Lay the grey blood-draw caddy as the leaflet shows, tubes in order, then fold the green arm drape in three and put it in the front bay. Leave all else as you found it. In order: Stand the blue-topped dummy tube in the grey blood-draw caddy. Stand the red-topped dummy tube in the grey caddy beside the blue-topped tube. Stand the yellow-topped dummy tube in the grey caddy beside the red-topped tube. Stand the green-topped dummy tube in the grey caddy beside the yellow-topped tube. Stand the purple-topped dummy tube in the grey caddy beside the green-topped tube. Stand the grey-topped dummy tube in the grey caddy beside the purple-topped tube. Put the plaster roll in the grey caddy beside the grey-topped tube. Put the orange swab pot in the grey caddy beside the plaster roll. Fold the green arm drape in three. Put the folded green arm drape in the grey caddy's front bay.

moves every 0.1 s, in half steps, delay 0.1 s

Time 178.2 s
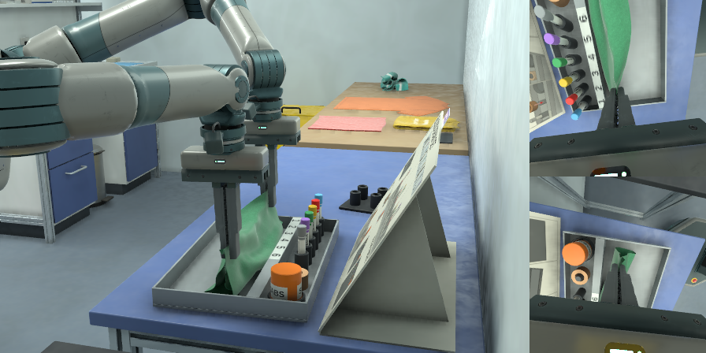C516 R482600485504600499403505524003e428526417 L498600549504600499403505524003e460493618

R452530511495500474500 L454528510494500475500e491500523
R457530510494500475500 L457528510494500475500e495506520
R462532510495500476500 L461532507494500475500e500514516
R467534509494500478500 L465534508494500478500e505522512
R474530505494500483500 L475530504495500481500
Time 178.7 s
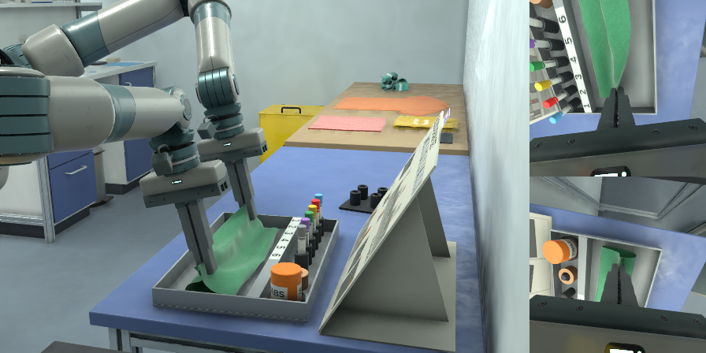C516 R472608488525597494406526524003e426528413 L488608552525597494406526523003e458494624

R482526503496500486500 L483524502496500486500
R490516501498500492500e502506501 L490514501498500492500
hold
hold
hold
